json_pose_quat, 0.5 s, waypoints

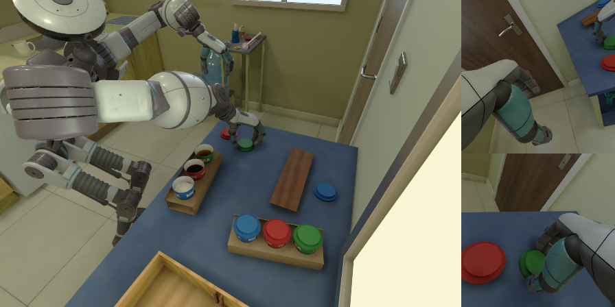R 748 -122 25, 1 1 -100, 95 31 2, 59, tips 21 18 153, 30 98 155, 6 97 155. L 619 225 166, 0 1 -100, -99 16 0, 80, tips 21 -7 153, 30 -108 155, 6 -108 154. Camera 725 -859 631, -4 74 -67, 100 3 -3
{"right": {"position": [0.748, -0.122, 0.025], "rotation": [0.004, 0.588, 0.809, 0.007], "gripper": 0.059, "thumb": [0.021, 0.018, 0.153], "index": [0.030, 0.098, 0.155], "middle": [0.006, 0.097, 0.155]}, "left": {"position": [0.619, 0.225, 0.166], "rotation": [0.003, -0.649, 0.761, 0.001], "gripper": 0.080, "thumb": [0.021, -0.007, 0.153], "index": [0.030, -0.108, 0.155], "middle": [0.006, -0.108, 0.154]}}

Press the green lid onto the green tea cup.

{"right": {"position": [0.747, -0.122, 0.044], "gripper": 0.039, "thumb": [0.022, 0.024, 0.153], "index": [0.030, 0.093, 0.154], "middle": [0.006, 0.093, 0.154]}, "left": {"gripper": 0.081}}
